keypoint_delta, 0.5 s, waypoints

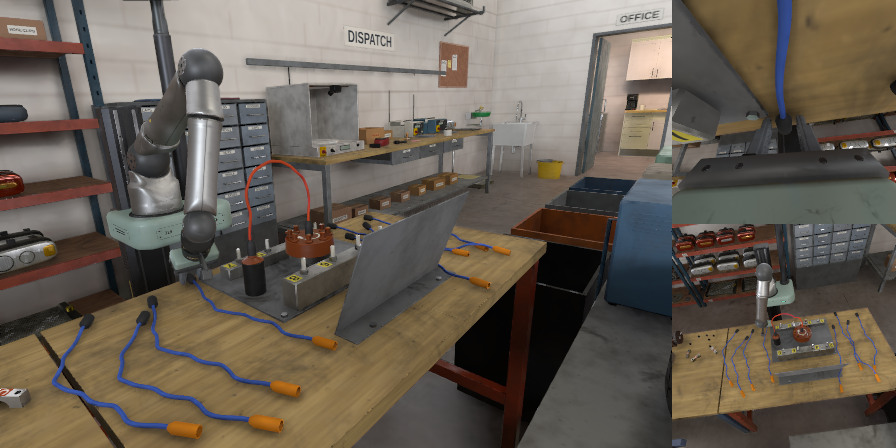R -413 427 979, -38 79 49, -78 0 -62, 35. Base. Camera 444, -1 29 96, 100 5 0

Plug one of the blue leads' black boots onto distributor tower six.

R503474497471502476526501519
